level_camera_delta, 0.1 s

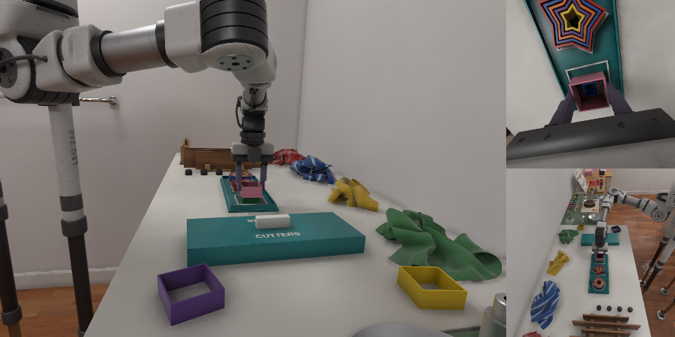R 2 217 781, 0 100 1, 99 0 17, 54. Base. Camera 272, 1 21 98, 100 -4 0

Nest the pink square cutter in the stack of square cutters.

R500518500500500500497 B500500500
